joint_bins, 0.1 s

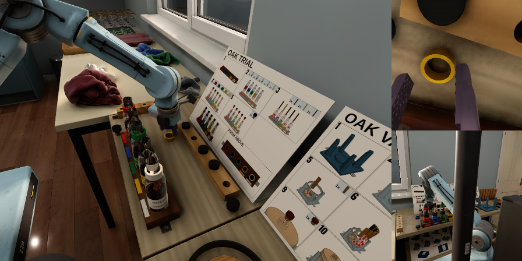R joints -35 47 -40 93 32 55 109, 634 110 40, 15 8 -99, 51 -86 0, 47. Torso joints 405. Base. Camera 460 -444 477, 33 73 -60, 91 -41 1

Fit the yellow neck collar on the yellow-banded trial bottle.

128 128 128 128 128 128 128 166 128 128 128 128
